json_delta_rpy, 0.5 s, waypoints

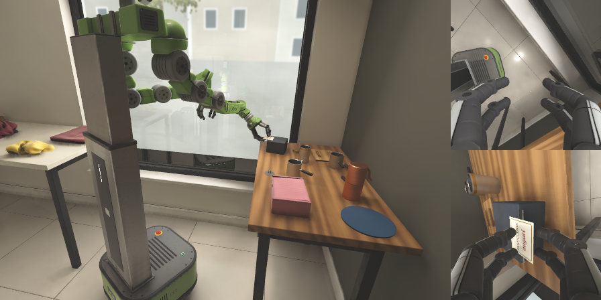R 724 -267 881, 25 -69 -68, -23 64 -73, 28, tips 19 -22 146, 18 22 147, -18 22 147, -18 -22 147. L 541 80 979, 0 0 -100, 98 -20 0, 50, tips 18 33 147, 18 -34 147, -18 -33 147, -18 33 147. Base. Camera -486 -991 1308, 70 62 -35, 67 -75 3

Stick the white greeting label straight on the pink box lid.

{"right": {"position": {"x": 0.1, "y": 0.0, "z": 0.0}, "rotation": {"roll": 0.2, "pitch": -0.5, "yaw": -0.5}, "grip": 0.10, "thumb": {"thumb_x": 0.0, "thumb_y": 8.0, "thumb_z": 0.0}, "index": {"index_x": 0.0, "index_y": -8.8, "index_z": 0.0}, "middle": {"middle_x": 0.0, "middle_y": -8.7, "middle_z": 0.0}, "ring": {"ring_x": 0.0, "ring_y": 8.7, "ring_z": 0.0}}, "left": {"position": {"x": -0.5, "y": 0.6, "z": -0.1}, "rotation": {"roll": 0.1, "pitch": -0.6, "yaw": 0.0}, "thumb": {"thumb_x": 0.0, "thumb_y": 0.3, "thumb_z": 0.6}, "index": {"index_x": 0.0, "index_y": 0.3, "index_z": -0.1}, "middle": {"middle_x": 0.0, "middle_y": -0.3, "middle_z": 0.0}, "ring": {"ring_x": 0.0, "ring_y": 0.4, "ring_z": -0.1}}, "base": {"forward": 0.0, "left": 0.1, "turn_left": 0.0}}
